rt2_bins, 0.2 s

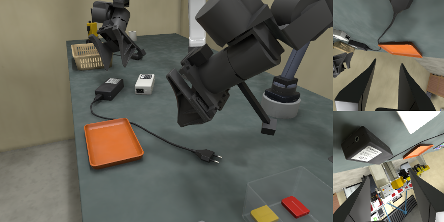R 361 -372 88, 53 60 -60, -56 78 28, 75. L 355 58 105, 32 -72 -62, 83 53 -19, 46. Camera 590 399 329, -42 -78 -46, -88 48 0

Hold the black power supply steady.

0 130 123 122 111 123 146 0 130 88 119 139 115 93 99
